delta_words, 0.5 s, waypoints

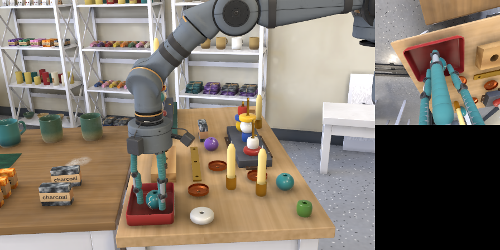R -96 490 817, 0 100 -1, -52 1 85, 57. Base. Camera 519, -1 35 94, 100 3 0

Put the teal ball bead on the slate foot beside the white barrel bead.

R right 25 up 71 away 5 cw 1 open 6 B500500500
